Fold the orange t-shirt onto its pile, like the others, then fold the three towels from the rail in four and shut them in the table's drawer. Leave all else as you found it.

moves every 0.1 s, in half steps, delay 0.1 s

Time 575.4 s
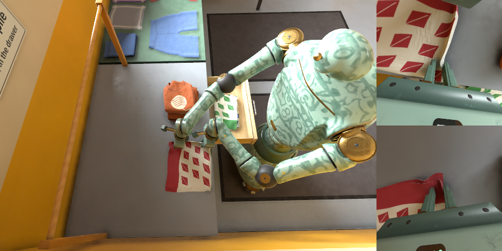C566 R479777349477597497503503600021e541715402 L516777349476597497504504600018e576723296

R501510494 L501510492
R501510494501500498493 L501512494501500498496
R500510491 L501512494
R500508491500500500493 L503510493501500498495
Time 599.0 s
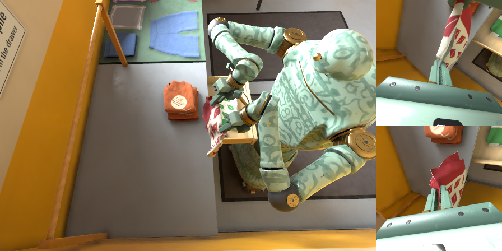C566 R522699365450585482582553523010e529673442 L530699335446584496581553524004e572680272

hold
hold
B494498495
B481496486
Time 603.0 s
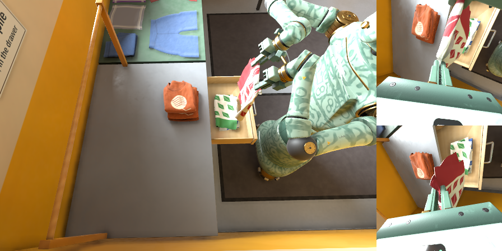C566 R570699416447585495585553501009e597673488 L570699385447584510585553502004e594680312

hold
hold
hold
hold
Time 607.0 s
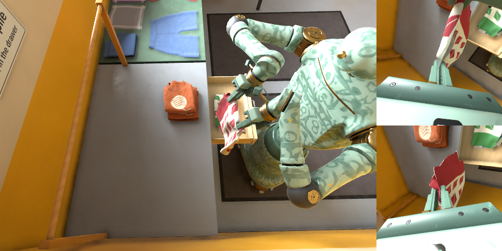C566 R540699369450585483582553520009e549673445 L547699339446584498582553521004e588681274

R472496470497504507500 L467502470495502507500
R469496467496504509500 L463504469495502507500
R465494465496502509500 L460502467496502509500e505536498
R461494463495502511500 L454504465495502511500
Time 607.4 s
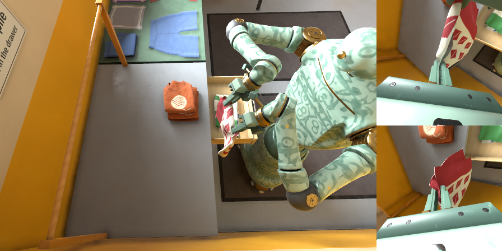C566 R533697363445582483580557517010e548674439 L540699333443582496580557518004e589688273

R456494461494504513500 L449504462493502510500
R451494461494504513500e497520462 L447504461493502510500
R449494462494504513500e499524458 L443504462493504512500
R447496461494504513500 L440504463492504514500
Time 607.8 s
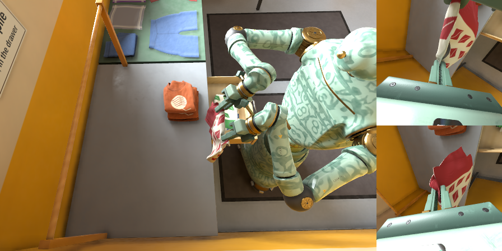C566 R523696354438577482576564513010e548679431 L528699325437577494576563514004e590698274

R443496462494504515500 L437504464492502514500
R441498465494504515500 L435506465492502514500
R437500470492502514500 L431506468492502514500
R436502472493498512500 L430504470493500512500
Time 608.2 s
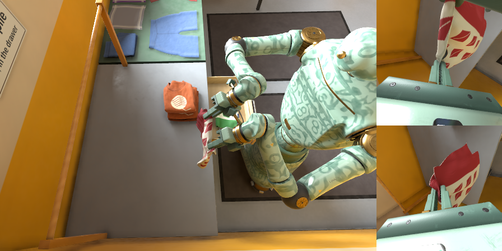C566 R509695346430569481569572508010e548684423 L512700316429570491570571508004e590703276

R435500474493496512500 L430504471493496512500
R435500474491496511500 L429506473491496511500
R435502474492496509500 L431506474491496511500
R436502476492496509500 L432506477491496511500
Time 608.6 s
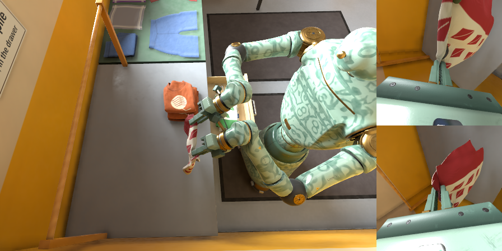C566 R496695340427564476564576506009e549687419 L499701311426565486565575506004e588701280

R436502481492496509500 L435508478493496512500
R437504483492496509500 L436508481493496510500
R443504486494496508500 L439508484494496508500
R447504487494496508500 L443506486494496508500
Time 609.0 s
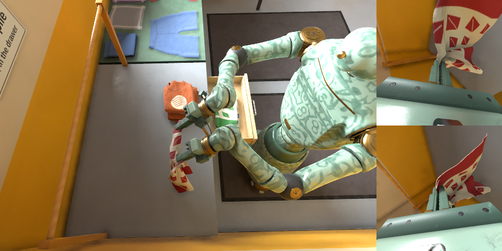C566 R482696336424558471560580503003e549687415 L484704306422560480560580504004e585698285

R450504489492496508500 L448504488494496508500
R453504493492498508500 L454504491494496508500
R459504495495498507500 L459504493494498508500
R467504496496498505500 L466504494495498507500
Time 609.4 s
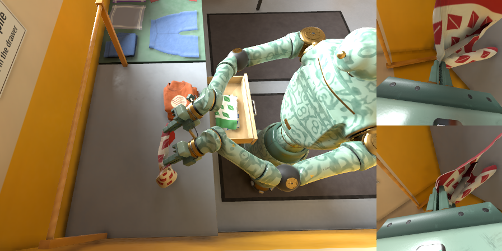C566 R472697334422553467556583501003e550687412 L473705304420555476556583502004e582694292

R481500498 L480502496
hold
R501498503499500502500 L500498500
hold
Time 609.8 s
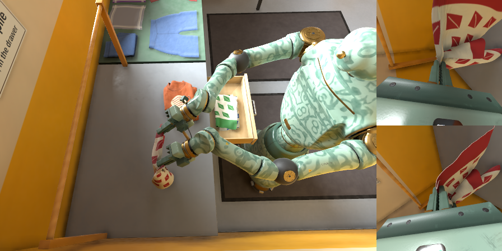C566 R468698333421552466555584501003e550686410 L469705303419553475555584501004e581692294

hold
hold
hold
hold
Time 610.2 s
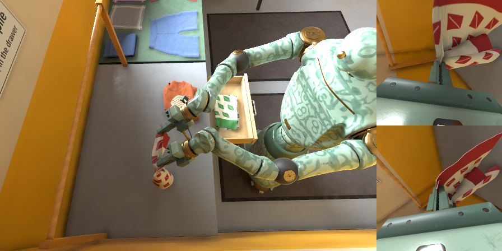C566 R468698333421551466554584501003e550686411 L469705303419553475555584501004e581692294

hold
hold
hold
hold
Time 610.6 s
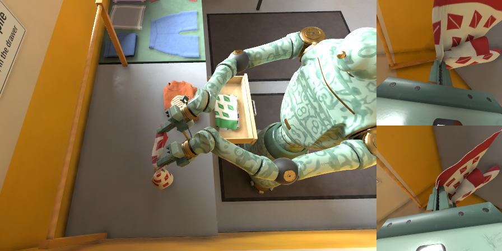C566 R468698333421551466554584501003e550686411 L469705303419553475555584501004e581692294

hold
hold
hold
hold
